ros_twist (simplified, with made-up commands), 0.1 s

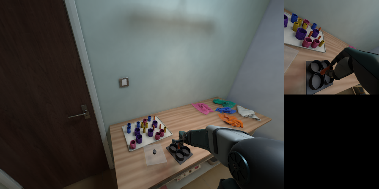R 490 -71 924, 4 0 -100, 98 -21 4, 3, tips 15 35 124, 16 62 125, 7 44 64. Base. Camera 31 177 1530, 90 4 -44, 4 -100 0

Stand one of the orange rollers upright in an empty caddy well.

twist: {linear: {x: -0.017, y: -0.028, z: 0.002}, angular: {x: 0.03, y: -0.03, z: -0.09}}
gripper: {position: 0.001}
thumb: {thumb_x: 0.000, thumb_y: 0.000, thumb_z: 0.000}
index: {index_x: 0.000, index_y: 0.000, index_z: 0.000}
middle: {middle_x: 0.000, middle_y: 0.000, middle_z: 0.000}
cmd_vel: {linear: {x: 0.000, y: 0.000}, angular: {z: 0.00}}
